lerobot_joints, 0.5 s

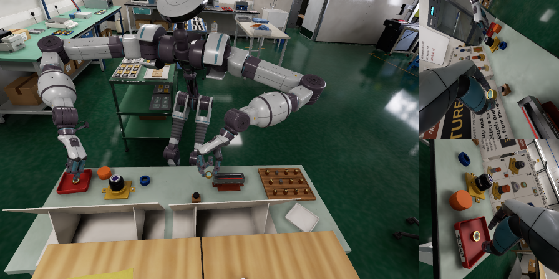R joints 115 64 -110 109 60 -28 -10, 744 -290 70, 41 -21 -89, 45 89 0, 23, tips 21 28 153, 22 89 155, 9 54 92. L joints 82 80 -67 128 63 -42 -19, 621 305 143, 42 19 -89, -42 91 0, 13, tips 22 -36 153, 23 -83 155, 9 -56 79. Torso joints 449. Camera 1249 416 826, -77 -15 -62, -24 97 7
{"right_j1.pos": 114.7, "right_j2.pos": 64.5, "right_j3.pos": -110.0, "right_j4.pos": 109.1, "right_j5.pos": 59.9, "right_j6.pos": -27.8, "right_j7.pos": -10.4, "right_grip.pos": 20, "right_thumb_x.pos": 21.4, "right_thumb_y.pos": 27.9, "right_thumb_z.pos": 153.4, "right_index_x.pos": 22.2, "right_index_y.pos": 88.6, "right_index_z.pos": 155.0, "right_middle_x.pos": 8.7, "right_middle_y.pos": 54.5, "right_middle_z.pos": 92.4, "left_j1.pos": 81.9, "left_j2.pos": 79.7, "left_j3.pos": -67.3, "left_j4.pos": 128.1, "left_j5.pos": 63.5, "left_j6.pos": -41.7, "left_j7.pos": -19.3, "left_grip.pos": 11, "left_thumb_x.pos": 22.0, "left_thumb_y.pos": -36.4, "left_thumb_z.pos": 152.6, "left_index_x.pos": 22.7, "left_index_y.pos": -83.2, "left_index_z.pos": 154.8, "left_middle_x.pos": 8.7, "left_middle_y.pos": -55.7, "left_middle_z.pos": 78.9, "t1.pos": 449.2}

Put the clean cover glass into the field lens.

{"right_j1.pos": 114.4, "right_j2.pos": 64.4, "right_j3.pos": -110.1, "right_j4.pos": 108.9, "right_j5.pos": 59.9, "right_j6.pos": -27.5, "right_j7.pos": -10.5, "right_grip.pos": 20, "right_thumb_x.pos": 20.7, "right_thumb_y.pos": 27.6, "right_thumb_z.pos": 153.4, "right_index_x.pos": 21.8, "right_index_y.pos": 89.0, "right_index_z.pos": 154.9, "right_middle_x.pos": 8.7, "right_middle_y.pos": 54.6, "right_middle_z.pos": 91.8, "left_j1.pos": 84.8, "left_j2.pos": 64.8, "left_j3.pos": -68.2, "left_j4.pos": 126.5, "left_j5.pos": 60.6, "left_j6.pos": -48.9, "left_j7.pos": -19.6, "left_grip.pos": 0, "left_thumb_x.pos": 23.2, "left_thumb_y.pos": -46.5, "left_thumb_z.pos": 149.9, "left_index_x.pos": 24.1, "left_index_y.pos": -72.4, "left_index_z.pos": 152.5, "left_middle_x.pos": 8.7, "left_middle_y.pos": -55.8, "left_middle_z.pos": 78.9, "t1.pos": 450.5}
